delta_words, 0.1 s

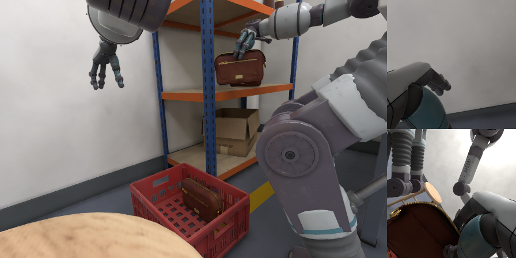R 216 -96 894, -48 84 -26, -23 -40 -89, 9, tips 21 44 151, 29 73 154, 6 74 153. L -356 -5 797, 0 100 0, 87 0 -49, 119, tips 21 14 152, 30 -130 154, 6 -130 154. Camera 578, -1 25 97, 100 5 0

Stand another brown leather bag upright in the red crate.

R right 23 up 5 near 59 tipnear 5 ccw 6 tipright 6 close 9t501517494i500485495m500493496 L right 0
